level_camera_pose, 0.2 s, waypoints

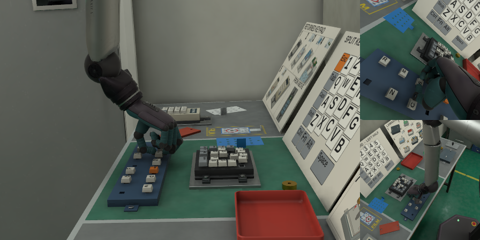R -63 324 975, -4 100 0, 100 4 -7, 5, tips 18 32 106, 18 60 108, 7 44 72, -10 40 63, -21 39 57. Base. Camera 341, -1 24 97, 100 5 0
R484581494496600500600504493005t500500500i500500500m500500500r500500500l500500500 B500500500

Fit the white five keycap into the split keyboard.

R484578494496600500600504493000t500503498i501495498m500500497r500500498l500501498
